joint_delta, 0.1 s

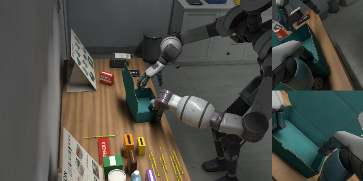R joints 74 40 -59 122 31 -91 53, 661 -92 95, 0 -10 -100, 99 15 -2, 115, tips 21 -8 153, 30 124 155, 5 130 154. L joints 77 45 -60 95 91 -66 -49, 693 139 23, 0 0 -100, -7 100 0, 16, tips 23 -52 151, 30 -87 154, 6 -90 154. Torso joints 451. Base. Camera 1207 1432 1147, -23 -79 -56, -97 24 7

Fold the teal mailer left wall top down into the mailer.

R500497501486524501490493t500504500i500495500m501494501 L501498500497500500499489t501487494i500503499m500502499
